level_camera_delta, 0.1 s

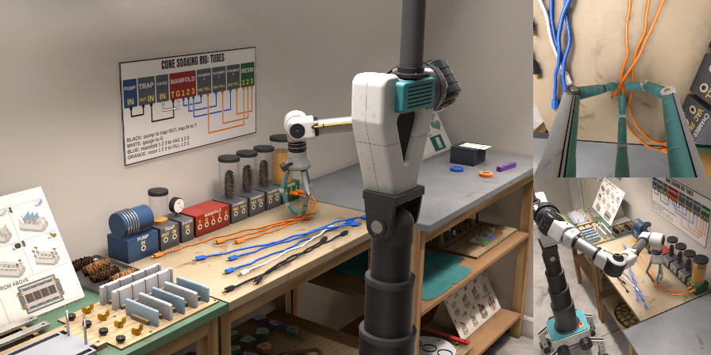R 109 747 2310, 6 100 2, -42 0 91, 19, tips 0 -16 200, 14 8 199, -13 8 200. Base. Camera 1634, 0 26 96, 100 0 0

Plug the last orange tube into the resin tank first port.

R499518496500500501499t500500500i500500500m500500500
